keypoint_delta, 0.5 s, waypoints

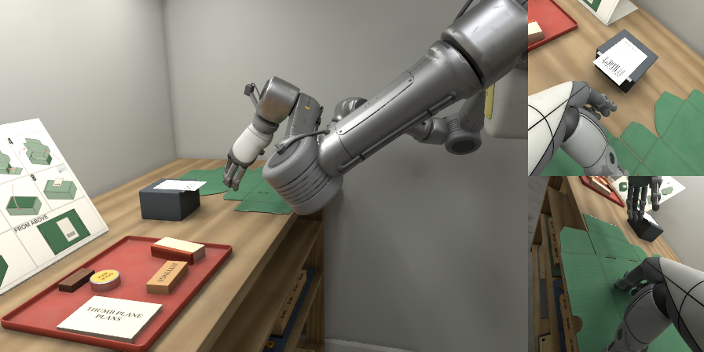R 153 363 1274, -8 100 0, -88 -7 -48, 104, tips 9 -11 133, 25 108 136, 6 113 135, -11 113 131. L -63 268 1110, -4 65 76, 67 -54 50, 104, tips 9 10 133, 24 -112 135, 7 -112 136, -11 -113 131. Base. Camera 1226, -1 26 97, 100 4 0

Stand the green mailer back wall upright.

R530518491435508521445463518t500501500i500507498m500500500r500500500 L509528471427383524458433554t500500500i500500500m500500500 B500500500
